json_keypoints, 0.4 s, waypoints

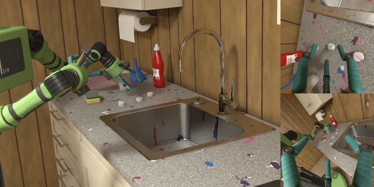R 501 -83 1180, -12 99 -7, 99 12 3, 102. L 442 439 992, 55 33 -77, 12 -94 -32, 62. Camera 1195 -1326 1478, -36 89 -27, 93 36 -7
{"right": {"points": [515.2, -201.9, 1188.6, 440.0, -90.7, 1178.6, 561.0, -75.5, 1181.9]}, "left": {"points": [376.8, 399.4, 1084.7, 447.2, 400.4, 979.2, 437.6, 477.5, 1005.4]}}

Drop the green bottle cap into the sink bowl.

{"right": {"points": [515.2, -201.8, 1188.6, 440.0, -90.7, 1178.7, 561.0, -75.4, 1181.9]}, "left": {"points": [397.0, 423.7, 1032.6, 467.5, 424.7, 927.2, 457.3, 501.9, 953.0]}}
